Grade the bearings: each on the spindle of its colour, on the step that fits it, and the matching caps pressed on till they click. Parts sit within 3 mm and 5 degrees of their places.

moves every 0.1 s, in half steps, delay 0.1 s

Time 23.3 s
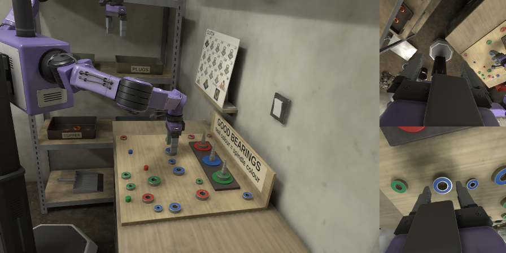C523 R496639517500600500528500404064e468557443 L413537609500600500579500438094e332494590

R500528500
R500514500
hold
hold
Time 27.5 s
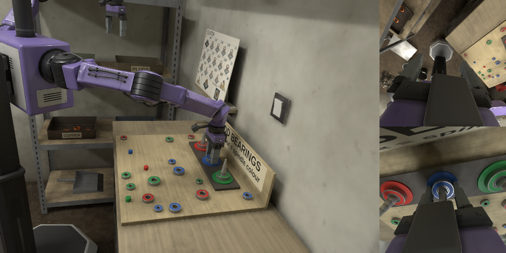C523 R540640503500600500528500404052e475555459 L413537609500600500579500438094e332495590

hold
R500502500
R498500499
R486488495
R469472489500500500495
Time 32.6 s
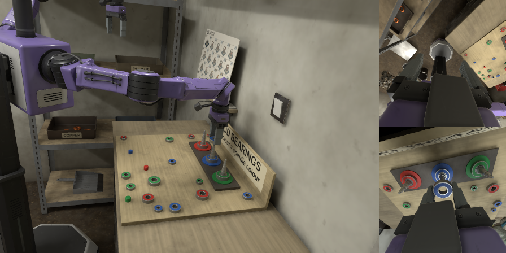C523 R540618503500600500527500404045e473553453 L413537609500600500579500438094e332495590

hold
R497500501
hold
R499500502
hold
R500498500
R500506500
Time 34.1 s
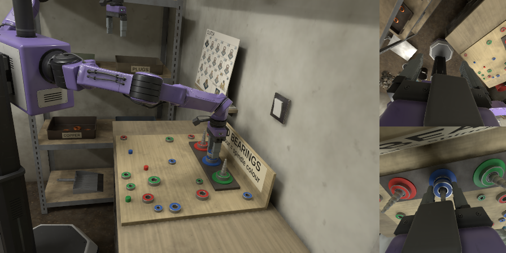C523 R540634504500600500527500404045e475555456 L413537609500600500579500438094e332495590

hold
hold
hold
hold
R500504500500500500514
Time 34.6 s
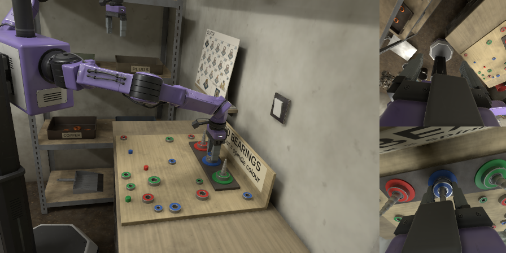C523 R540636504500600500527500404045e475556457 L413537609500600500579500438094e332495590

hold
hold
hold
R488494497
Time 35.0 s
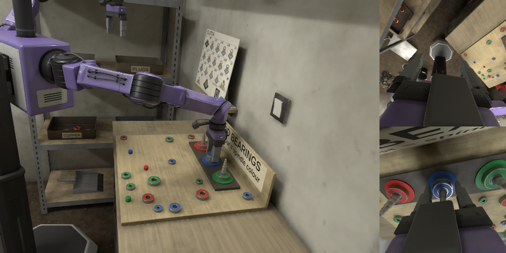C523 R540637503500600500527500404059e475556457 L413537609500600500579500438094e332495590

R470488492
R441482477
R411480460
R392482442
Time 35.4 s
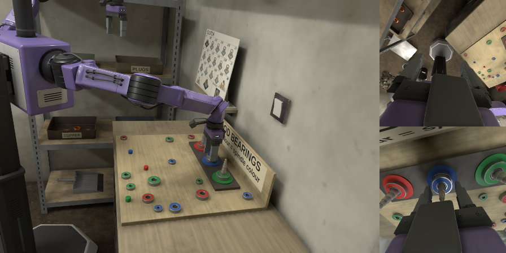C523 R536635502501600500527500404059e473555452 L413537610500600500579500438094e332495590

R384488429
R386496418e410524391
R392502410
R396510403
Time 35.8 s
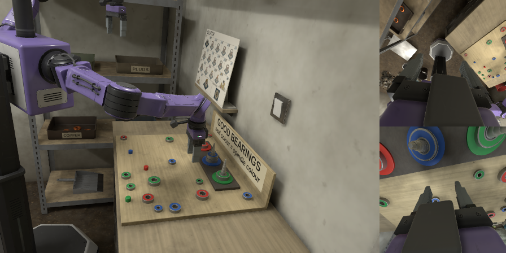C523 R517633491501600500527500404059e460560432 L413537609500600500579500438094e332495590

R400514401
R401520400
R403520401
R411520411e383510455
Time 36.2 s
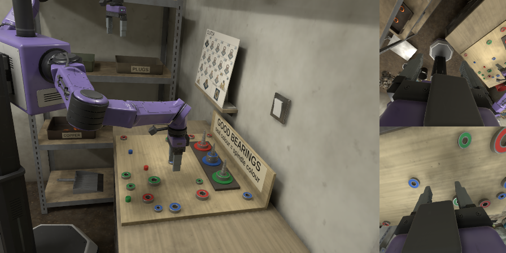C523 R499635474501600500527500404059e440562417 L413537609500600500579500438094e332494590

R427516429
R451510455
R474506478
R491502492
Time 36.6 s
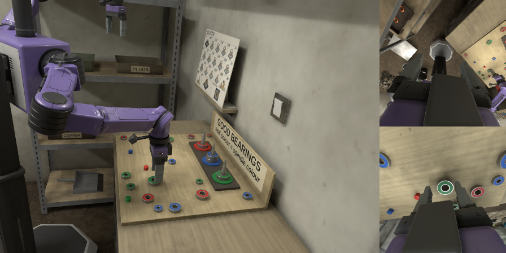C523 R486638461501600500527500404059e422564410 L413537609500600500579500438094e332494590

hold
hold
hold
hold
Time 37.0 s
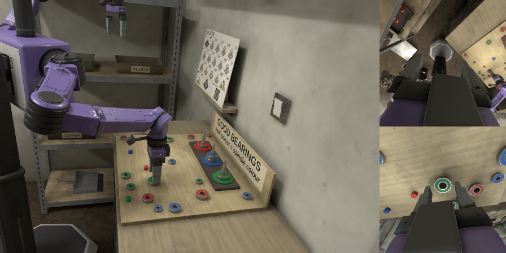C523 R485638460500600500527500404059e421563410 L413537609500600500579500438094e332494590

hold
hold
R501500498
hold
hold
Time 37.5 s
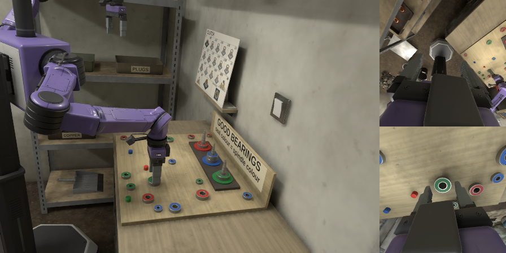C523 R485638460500600500527500404059e421563410 L413537609500600500579500438094e332494590

hold
R499514502
R499530502
R499536502
R500528500
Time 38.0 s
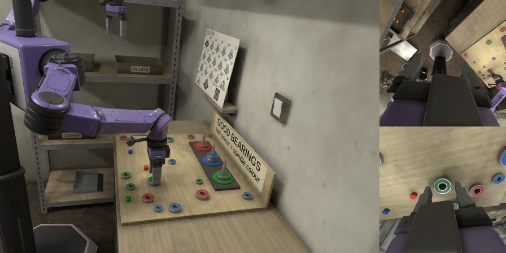C523 R485640460500600500527500404059e421564410 L413537609500600500579500438094e332494590

R500516500
hold
hold
R499498502500500500476
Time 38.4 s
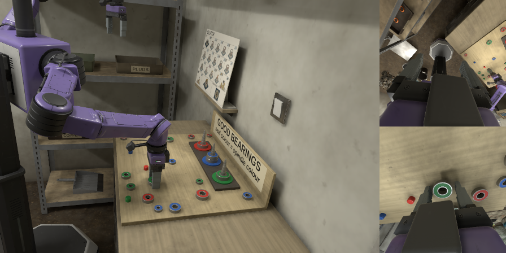C523 R485644460500600500527500404059e422564410 L413537609500600500579500438094e332494590

hold
hold
hold
R500496500
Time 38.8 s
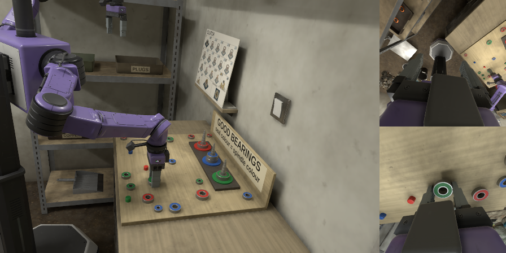C523 R485644460500600500527500404046e422564410 L413537609500600500579500438094e332494590

R504482501
R513464502e504496501
R534440506e521492505
R559426513e544488510
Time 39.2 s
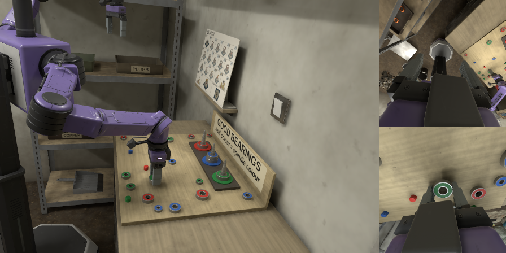C523 R486640460500600500527500404046e422564410 L413537609500600500579500438094e332494590

R584420518e569486520
R599428521
R608436522
R611444525
